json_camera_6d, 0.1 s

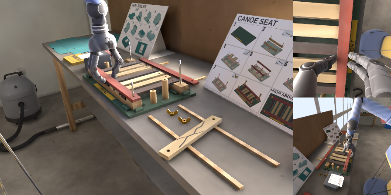R -161 -90 1051, 8 91 42, -86 28 -43, 32, tips 0 -27 177, 15 28 178, -15 28 178. Base. Camera 1244, -8 -90 -43
{"arm": {"position": [-0.161, -0.090, 1.051], "rotation": [0.504, 0.322, -0.802, -0.860, 0.276, -0.429], "gripper": 0.032, "thumb": [0.000, -0.027, 0.177], "index": [0.015, 0.028, 0.178], "middle": [-0.015, 0.028, 0.178]}, "base": [0.000, 0.000, 0.000]}

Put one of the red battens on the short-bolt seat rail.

{"arm": {"position": [-0.161, -0.089, 1.051], "rotation": [0.504, 0.322, -0.802, -0.860, 0.276, -0.430], "gripper": 0.043, "thumb": [0.000, -0.034, 0.177], "index": [0.015, 0.032, 0.178], "middle": [-0.015, 0.033, 0.178]}, "base": [0.000, 0.000, 0.000]}
